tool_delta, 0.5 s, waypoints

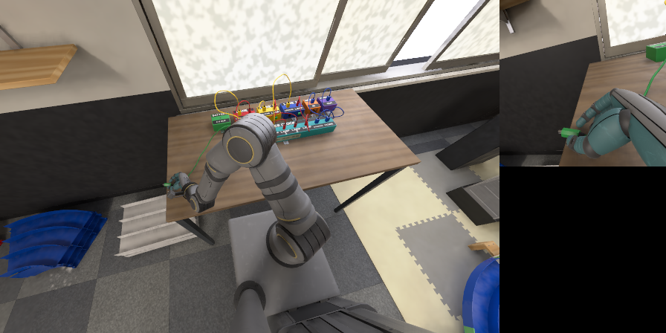R -321 610 299, -85 52 -1, -1 0 100, 7, tips 13 26 104, 13 54 105, 5 36 62. Base. Camera 625, 0 85 53, 100 0 0

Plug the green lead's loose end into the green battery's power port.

R497499510501500500496t499503501i499497501m500500500 B500500500
